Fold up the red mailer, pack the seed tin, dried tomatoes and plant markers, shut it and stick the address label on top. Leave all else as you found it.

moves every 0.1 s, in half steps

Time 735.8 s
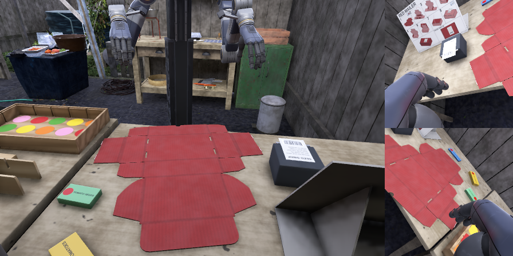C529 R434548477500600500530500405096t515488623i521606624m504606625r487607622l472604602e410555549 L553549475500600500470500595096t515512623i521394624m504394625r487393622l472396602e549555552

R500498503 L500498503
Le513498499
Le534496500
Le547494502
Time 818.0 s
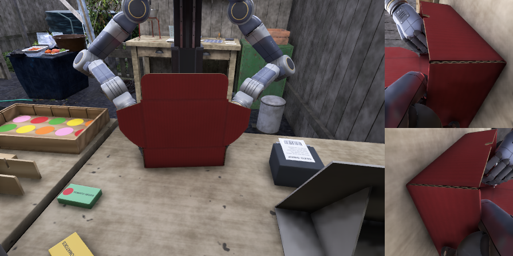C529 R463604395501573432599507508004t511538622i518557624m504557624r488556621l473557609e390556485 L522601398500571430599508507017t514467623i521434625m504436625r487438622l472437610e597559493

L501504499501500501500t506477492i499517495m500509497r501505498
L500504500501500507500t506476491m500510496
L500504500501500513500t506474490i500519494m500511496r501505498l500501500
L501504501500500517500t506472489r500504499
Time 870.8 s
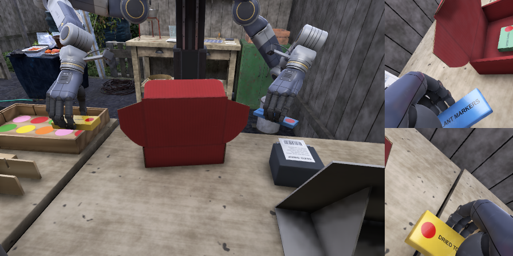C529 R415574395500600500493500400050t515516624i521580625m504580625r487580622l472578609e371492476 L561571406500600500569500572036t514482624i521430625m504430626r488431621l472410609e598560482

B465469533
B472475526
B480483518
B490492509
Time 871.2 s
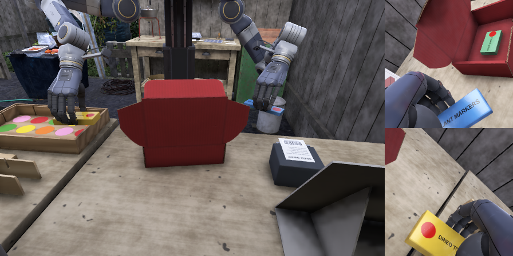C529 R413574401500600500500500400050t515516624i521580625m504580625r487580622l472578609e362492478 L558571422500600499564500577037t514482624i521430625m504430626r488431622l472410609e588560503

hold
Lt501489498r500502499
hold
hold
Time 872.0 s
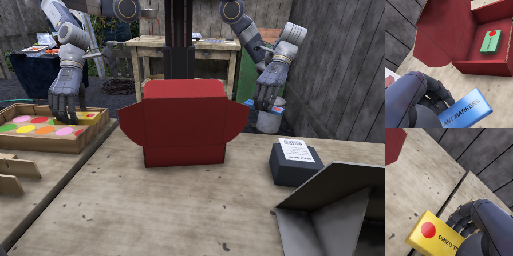C529 R413574400500600500500500400050t515516624i521580625m504580625r487580622l472578609e362492479 L558571422500600500564500577037t515482624i521430625m504430626r488431621l472410609e587560504

hold
R507498504
R544502513500496500500
R583508519500494500500
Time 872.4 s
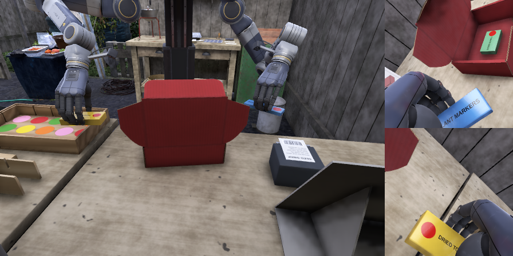C529 R417574401500600500501500400050t515516624i521580625m504580625r487580622l472578609e362493477 L558571422500600500564500577037t515482624i521430625m504430626r488431621l472410609e587560504

R602510521500494500500e518542435
R606508523500492500500e526536424 Le500500500
R604508524500492500500e535538418
R603508523500492500500e546540416
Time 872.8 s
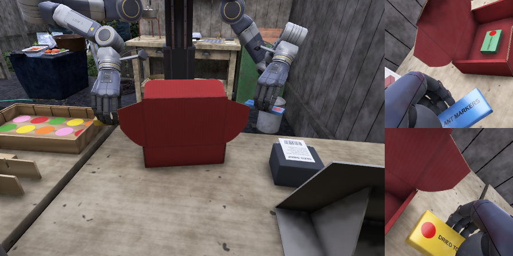C529 R443577406500600500507500400050t515516624i521580625m504580625r487580622l472578609e368502461 L559571422500600500564500577037t515482624i521430625m504430626r488431621l472410609e587560504

R602508521500492500500e556540414
R604506518500492500500e566534413
R604506516499494499500e580534416
R604504513499494499500e584530423
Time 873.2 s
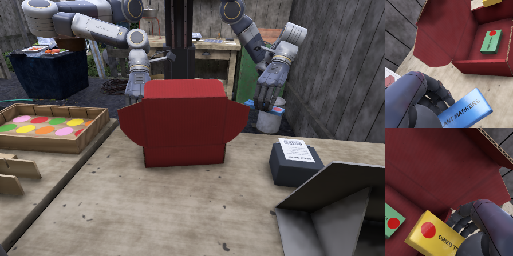C529 R463578410500600500512500401050t515516624i521580625m504580625r487580622l472578609e382510443 L559571422500600500564500577037t515482624i521430625m504430626r488431621l472410609e587560504

R605502510500492500500e591526430
R603502508500492500500e596526440
R597512508e595528452
R585524504e585526464
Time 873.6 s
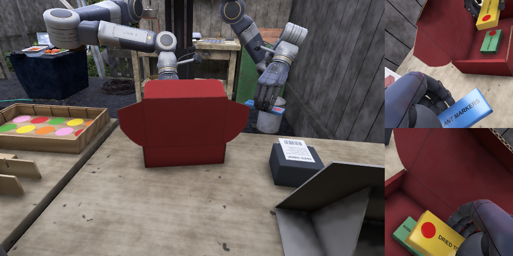C529 R488581412500600500517500401050t515516624i521580625m504580625r487580622l472578609e404516429 L559571422500600500564500577037t515482624i521430625m504430626r488431621l472410609e587560505

R551544487499498499500e554524484
R519560473
R500564477
R497560489
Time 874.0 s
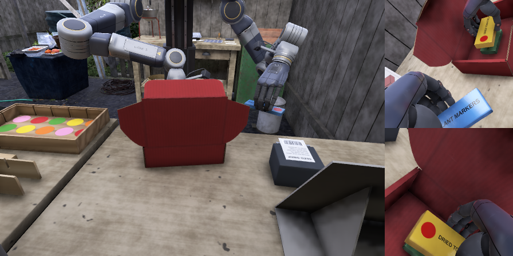C529 R493592407500600500518500402050t515516624i521580625m504580625r487580622l472578609e411523428 L559571422500600500564500577037t515482624i521430625m504430626r488431621l472410609e587560505

R499546499
R499530501500500500500e506514503
R499514501e504502499
Lt501489499i499506499r500501500
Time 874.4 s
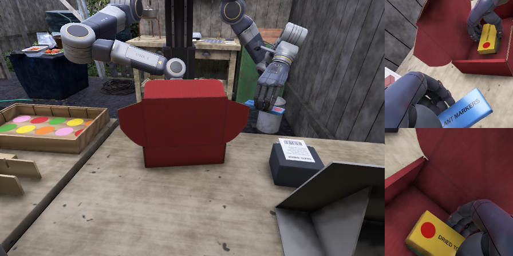C529 R493599407500600500518500402050t515516624i521580625m504580625r487580622l472578609e412526429 L559571422500600500564500577037t515482624i521430625m504430626r488431621l472410609e587560505

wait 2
Rt499503500i500498500r500499500
Rt499500500i500499500m500499500r500499500
Rt500498500i500502500m500502500r500502500l500502500
Rt500497500i500503500m500503500r500503500l500503500
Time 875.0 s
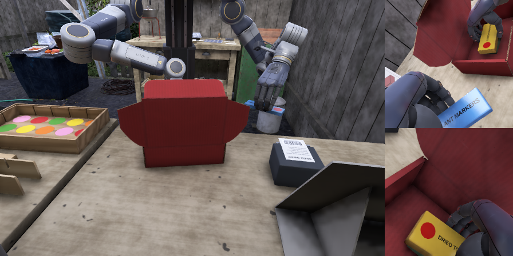C529 R493599407500600500518500402052t515514624i521581625m504581625r487580622l472578609e412526429 L559571422500600500564500577036t515482625i520430626m504430626r488431621l472410609e587560504

Rt500497500i500504500m500505500r500505500l500505500
R499500501t500491500i500508500m500508500r500508500l500510500
Rt500490500i500507500m500507500r500509500l500512499
Ri500505500
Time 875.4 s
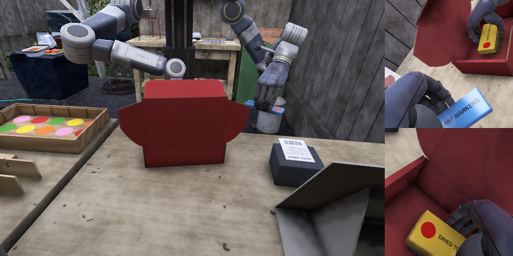C529 R493600407500600500518500402067t515507624i521589625m504589625r487588622l472590609e412526429 L559571422500600500564500577036t515482625i520430626m504430626r488431621l472410609e587560504

hold
hold
hold
hold
R499476504
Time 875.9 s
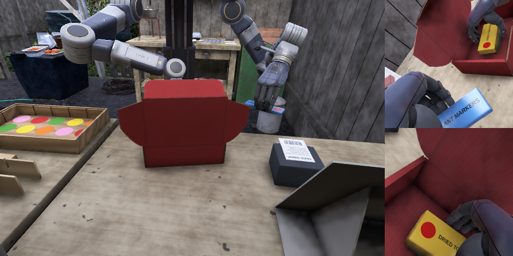C529 R493599407500600500518500402072t515503624i521590625m504590625r487591622l472592608e412526429 L559571422500600500564500577036t515482625i520430626m504430626r488431621l472410609e587560504

R497434506
R493408515e489454491
R488408534e487452493
R478412541e479456498
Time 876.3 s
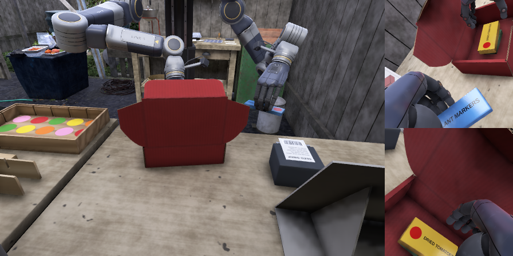C529 R491580412500600500518500402072t515503624i521590625m504590625r487591622l472592608e410518427 L559571422500600500564500577036t515482625i520430626m504430626r488431621l472410609e587560505

R463414533e465456507 Lt499489498
R463434522e465464509
R480468511
hold
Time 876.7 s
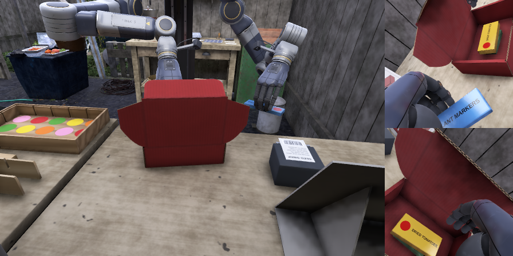C529 R485569415500600500518500402072t515503624i521590625m504590625r487591622l472592608e403511429 L559571422500600500564500577036t515482624i520430626m504430626r488431621l472410609e587560504

hold
hold
hold
R456500512486492497500t500497500i500503500m500503500r500503500l500503499 L463502500500490500500
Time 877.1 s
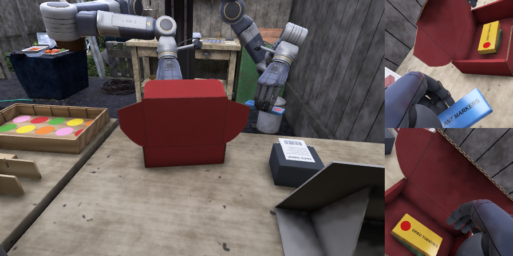C529 R485569415500600498519498402073t515503624i521590625m504590625r487591622l472592608e403511429 L558571421500600500563500578036t515482624i520430626m504430626r488431621l472410609e587560504

R415502522475482494500e392490564 L428506495500482500500
R404500521473474493500t500498500e372478592 L411506492500478500500
R412498510476468493500e377468614 L411508492500478500500
R425496498482462496500e391446626 L417510492500478500500
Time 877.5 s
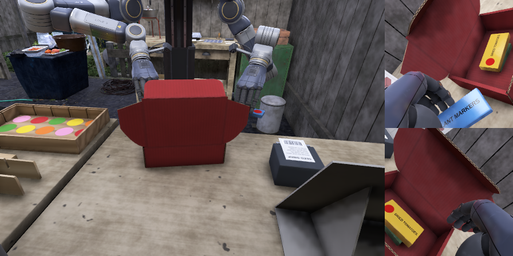C529 R467569417507598481535480408078t515500624i521593625m504593625r487594622l472595607e378507447 L542573419500600500551500586036t515482624i520430626m504430626r488431621l472410609e582564500

R434494489484458498500e414428626 L419510492500478500500
R437492481487454498500e446420614 L419510492499478501500
R438494477489452500500e469418589 L419510492499478501500
R438492474490450498500 L419508492500478500500
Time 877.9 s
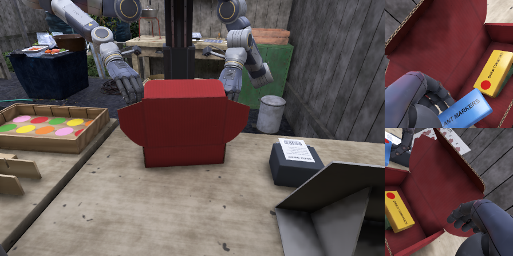C529 R453568413515596475563471428078t515500624i521593625m504593625r487594622l472595607e365490471 L524576417500600500536500593036t515482624i520430626m504430626r488431621l472410609e575567491

R440488475490450498500 L419508492500478500500
R439478481489458497500 L418510490500478500500
R439466486487464496500e491492548 L417512492500478500500
R441450496485474493500 L414512489499484501500
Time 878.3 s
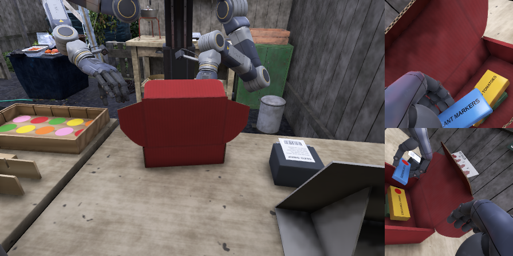C529 R440564408525593473582465455078t515500624i521593625m504593625r487594622l472595607e363483481 L505578415500600501520499598036t515482624i520430626m504430626r488431621l472410609e567566478

R445442504485484493500e488510568 L414518483499492501500e458484437
R467460504490492496500e492510541 L437530472
R491486503 L465542464
L490552470
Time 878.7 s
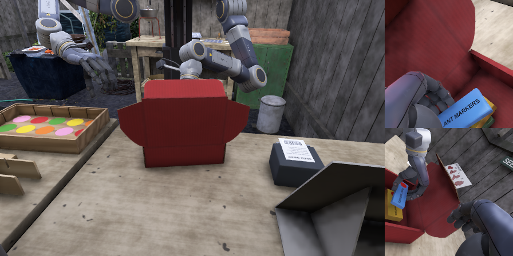C529 R432556408530590468584459464078t515500624i521593625m504593625r487594622l472595607e362484491 L491586407500600500516500599036t515482624i520430626m504430626r488431621l472410609e560564468

R506498500500500500500 L502556484
L503546497
L500530503
R501500504 L501516504
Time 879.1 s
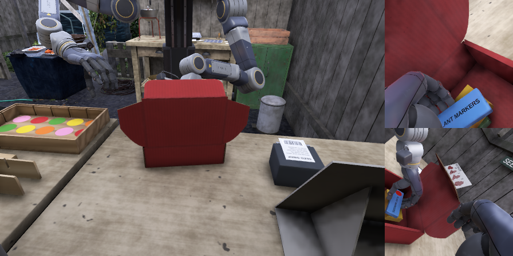C529 R432555408530590468584459464078t515500624i521593625m504593625r487594622l472595607e362484491 L491595406500600500516500599036t515482624i520430626m504430625r488431621l472410609e559567472

hold
hold
hold
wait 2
R504498501
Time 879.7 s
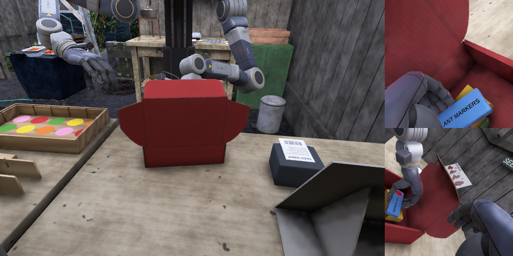C529 R432556408530590468584459464078t515500624i521593625m504593625r487594622l472595607e362484491 L491595406500600500516500599036t515482624i520430626m504430625r488431621l472410609e560567473

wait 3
Lt500494499i500503499m500502499r500501500
Lt500501500i500501500m500501500r500501500
Lt500501500i500498500m500498500r500498500l500499499
Lt500502500i500497500m500497500r500497500l500497499
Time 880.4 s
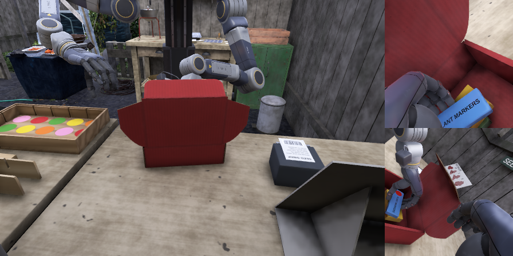C529 R432556408530590468584459464078t515500624i521593625m504593625r487594622l472595607e362484491 L491595406500600500516500599040t515484624i520429625m504429625r488430621l473410609e560567473

Lt500503500i500496500m500495500r500495500l500496498
Lt500507500i500490500m500490500r500489500l500493497
Lt500509500i500484500m500487500r500487500l500492497
Lt500506500i501484500r500489500l499493497
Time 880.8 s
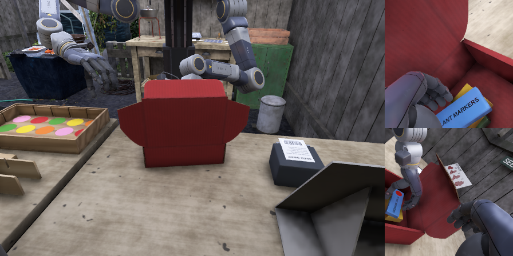C529 R432556408530590468584459464078t515500624i521593625m504593625r487594622l472595607e362484491 L491595406500600500516500599059t514491624i520416626m504417625r488418621l473405607e560567473

Li501492500l499496499
Li501500500l499500500
L501498501t501500500i500503500l500503501
Li500503500l500505502
L501476504l500505502
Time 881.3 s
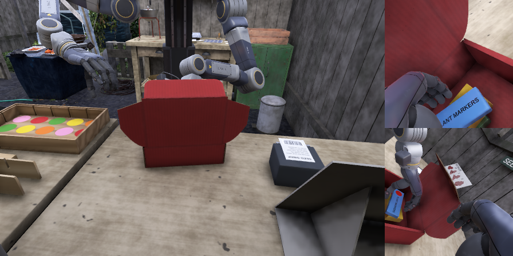C529 R432556408530590468584459464078t515500624i521593625m504593625r487594622l472595607e362484491 L491595406500600500516500599063t515492624i521413625m504415625r488414621l472405607e560567473

L501434507l500506502e503478463
L510418519494504500500
L528438537489510500500
L542466543484516501500
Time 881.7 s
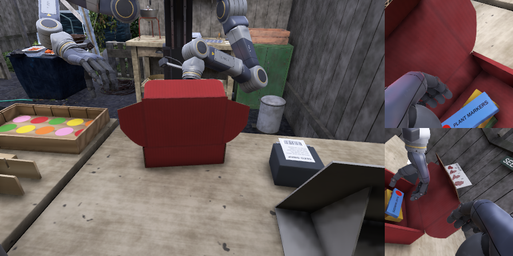C529 R432556408530590468584459464078t515500624i521593625m504593625r487594622l472595607e362484491 L493582410500600496520504598063t515492624i521414626m504414625r488414621l472412609e562565471

L549482530482518501500e523532592
L551490518480518503500e516530599
L548492512480518503500e517520595
L549492511482518501500e516512591
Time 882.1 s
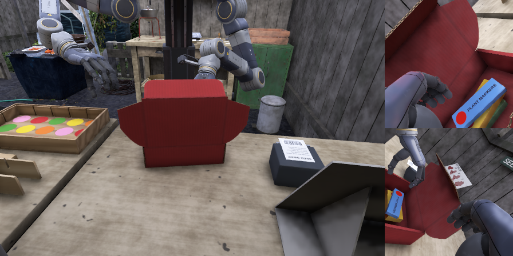C529 R432556408530590468584459464078t515500624i521593625m504593625r487594622l472595607e362484491 L503579414497598481533519593063t515492624i521414626m504414625r488414621l472412609e567571492

L552488511482518501500e527498580
L554486509482518501500
L561486511484518501500
L575480514484524501500
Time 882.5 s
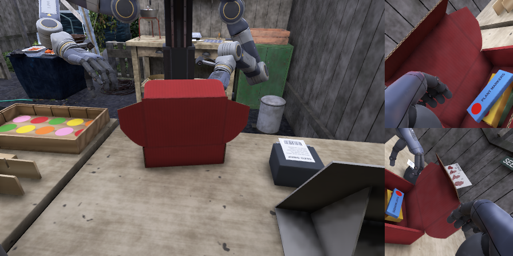C529 R432556408530590468584459464078t515500624i521593625m504593625r487594622l472595607e362484491 L515576416492595469545531583063t515492624i521414626m504414625r488414621l472412609e578567507

L586472514484528501500
L583468511487526501500
L575466508493522501500
L569466505496520501500e573374518
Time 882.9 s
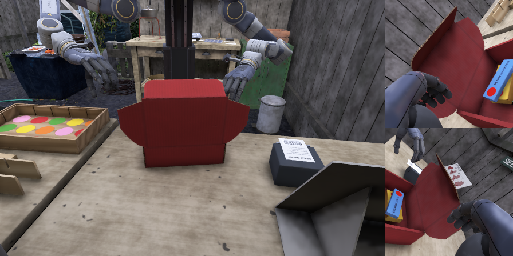C529 R433556408530590468584459464078t515500624i521593625m504593625r487594622l472595607e362484491 L532569418485591462560539570063t515492624i521414626m504414625r488414621l472412609e602542517

L566466502497520500500e536420523
L564464502497520500500e504480527
L566462505497522500500e493508524
L579456507497526500500e490518513
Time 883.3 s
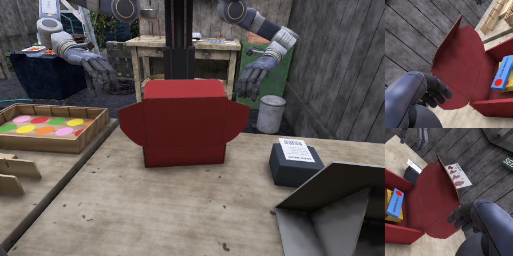C529 R433556408530590468584459464078t515500624i521593625m504593625r487594622l472595607e362484491 L547561418480591463570540559063t515492624i521414626m504414625r488414621l472412609e606533522

L575456505497524500500
L541474505497514500500
hold
hold
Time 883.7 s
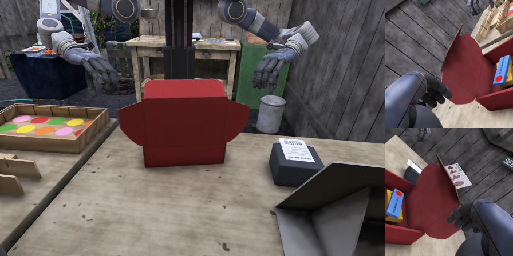C529 R433556408530590468584459464078t515500624i521593625m504593625r487594622l472595607e362484491 L557555419476590463577541550063t515492624i521414626m504414625r488414621l472412609e605534522

hold
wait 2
L499500501
hold
hold
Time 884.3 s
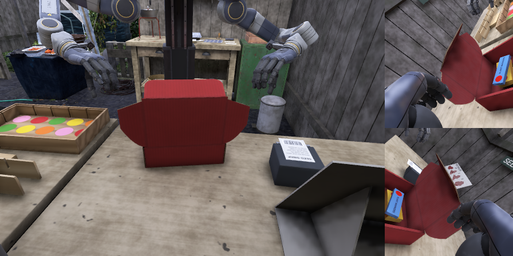C529 R433556408530590468584459464078t515500624i521593625m504593625r487594622l472595607e362484491 L556556419476590463577541550063t515492624i521414626m504414625r488414621l472412609e605534522

hold
Le490522496
Le477548491
L499500501e470558487
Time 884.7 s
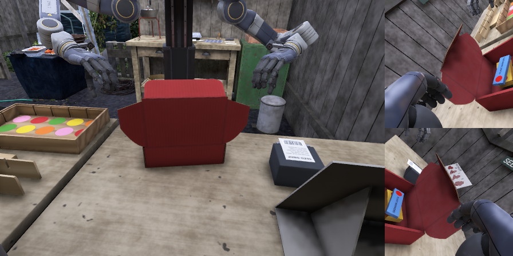C529 R433556408530590468584459464078t515500624i521593625m504593625r487594622l472595607e362484491 L556556419476590463577541550063t515492624i521414626m504414625r488414621l472412609e603539521

Le466556483
Le462554481
Le463552480
Le475534486
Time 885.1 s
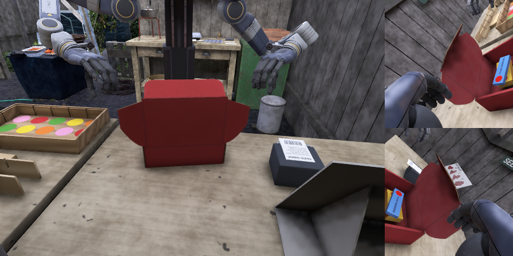C529 R433556408530590468584459464078t515500624i521593625m504593625r487594622l472595607e362484491 L556556419476590463576541550063t515492624i521414626m504414625r488414621l472412609e595552518

hold
hold
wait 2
Re496520507
Re491536514
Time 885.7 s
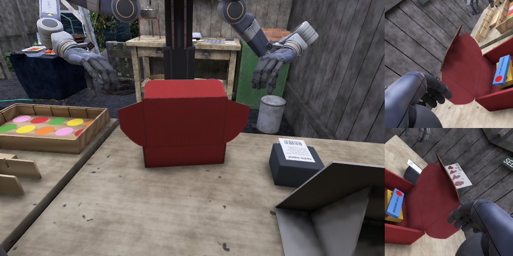C529 R433556408530590468584459464078t515500624i521593625m504593625r487594622l472595607e361486491 L556556419476590463577541550063t515492624i521414626m504414625r488414621l472412609e594553517

Re493538513
R500498503e494538511
Re496532510
hold
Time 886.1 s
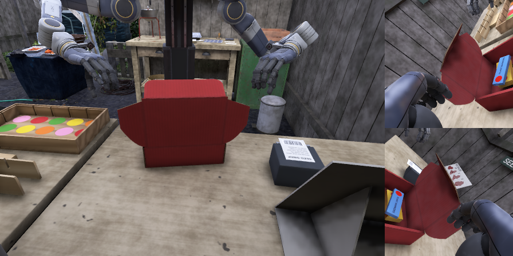C529 R433556408530590468584459464078t515500624i521593625m504593625r487594622l472595607e360494495 L556556419476590463577541550063t515492624i521414626m504414625r488414621l472412609e594553517

hold
hold
R507496479494510491500 L495496480493488507500t500507500i500492500m500492500r500492500l500494498
R515494458487522484500 L486494457486478514500
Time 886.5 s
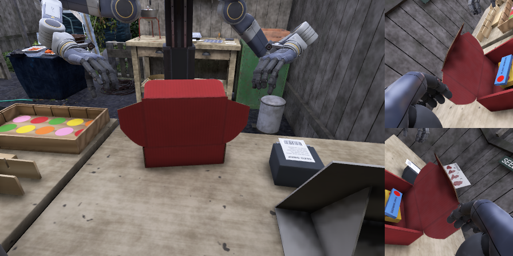C529 R433555406531589466582457462078t515500624i521593625m504593625r487594622l472595607e359496494 L556555417476589461574543552065t515493624i521413626m504413625r488413622l472411609e592555517

R518494449485526481500 L481494449483474517500l500494498
R518492446485526481500 L481494446481472518500t500503500
R516492448485526481500 L482494447480472517500l500499500
R519492451485526481500 L482494450481474515500e455532491
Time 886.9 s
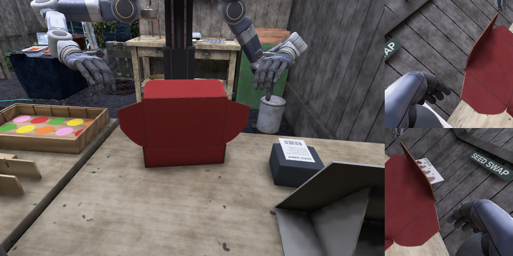C529 R437554394535579450566441453078t515500624i521593625m504593625r487594622l472595607e360510492 L552554404475579444556559558078t515500624i521407626m504407625r488407621l472405607e583563515

R520494449485526481500 L482492450481474515500e456528490
R520494449485526481500 L484494449483472517500
R519494451485526481500 L482494447483472517500
R520492449485524481500 L481494449481474515500
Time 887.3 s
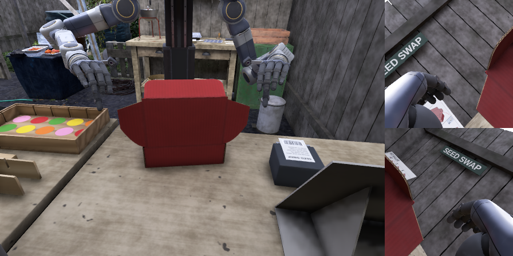C529 R442552381535568435547428449078t515500624i521593625m504593625r487594622l472595607e365531489 L548552392478568430536572559078t515500625i521407626m504407625r488407621l472405607e572570511

R523494452486522483500 L478496452483476514500
R527498459489520486500 L475500457486480511500
R534504472492512491500 L469504466490488507500
R540508484 L465508476
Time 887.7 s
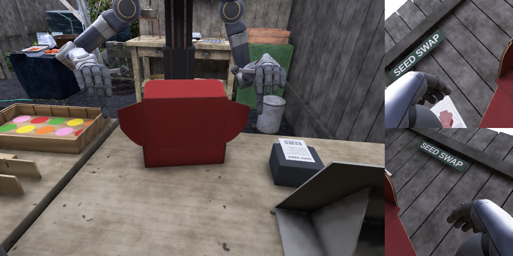C529 R447551372532559426532420449078t515500624i521593625m504593625r487594622l472595607e376549485 L543552382484559421522580556078t515500625i521407626m504407625r488407621l472405607e563574506

R534508495499502499500 L468508490499498501500
R525506506 L475506502500498500500
R515506516500502503500 L483510511501498499500
R510510519 L488512517503498497500
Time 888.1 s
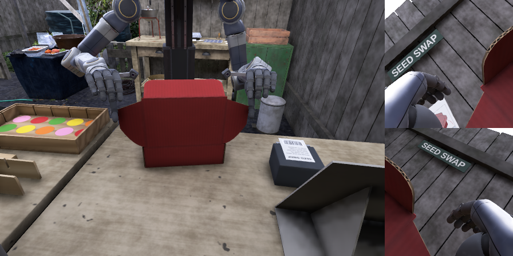C529 R453554372530559425531420450078t513500624i521593625m504593625r487594622l472595607e380553483 L537554380485559420520581556078t513500624i521407626m504407625r488407621l472405607e557576506

R508514520501504504500t502500500 L490514518503496494500t502500500
R508516520504506507500e492492500 L487516518504494493500t504501500
R510514521506508511500t505498500 L486516520506492492500
R512512524504510513500t506498500 L484516521506490489500t507502500
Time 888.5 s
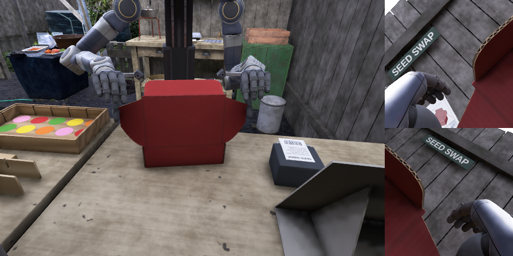C529 R454556376523562425534423446076t511502624i521593625m504593625r487594622l472595607e378551484 L536556384492562422522578559077t510498624i521407626m504407625r488407621l472405607e547578509

R515510530504512513500t507498500 L480514525507488487500t508502500
R521510533504512513500t509498500 L474512528507488487500t510502500
R526508533506506511500t511498501 L469510525509494489500t512501501
R531508529507500510500t512499501 L464508521510500493500t513500501e443492511
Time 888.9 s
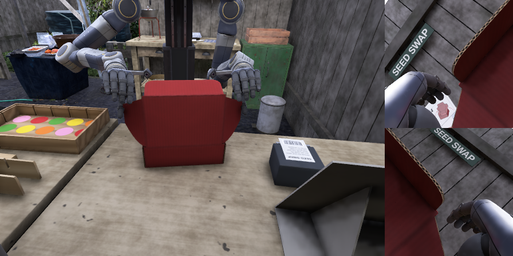C529 R455558381511566426537428442078t509500623i521593625m504593625r487594622l472595607e376548481 L533558390504565424525573564079t509501623i521407626m504407625r488407621l472405607e529577513

R532508522511496509500t512500501 L466508517513504496500t513499501e470494504
R532506519514492506500 L467508512514508497500t511498501e503500494
R531506517515488504500 L467510509516512499500e526504486
R529504516514486503500t503501500 L473510510516514499500t505498500e493500482
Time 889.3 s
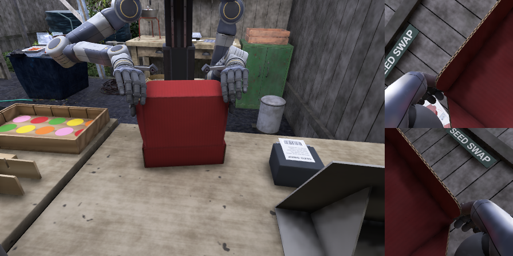C529 R462559387511574434546437437079t520499624i521593625m504593625r487594622l472595607e373540473 L525560394503574433532563570079t521501625i521407626m504407625r488407621l472405607e529577512

R520502512508490503500 L484504507508510500500t502498500e472496485
Rt500502500 Lt500499500e482498493
Rt499501500 Lt498499500
Rt498501500 L500500503500500500500t497499500
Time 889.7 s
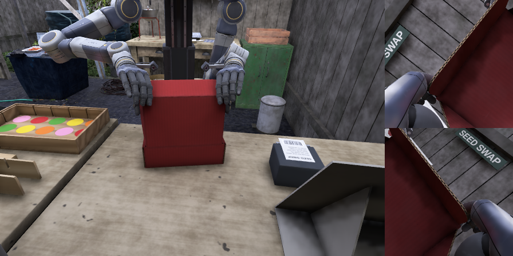C529 R464560388513577437550440437078t519500624i521593625m504593625r487594622l472595607e372536469 L523560394500576436536560571079t520500624i521406626m504407625r488407621l472405607e525577510

Rt498501500 Lt497498500
Rt498501501 Lt498498500
Lt498499500i500501500
Rt499501501
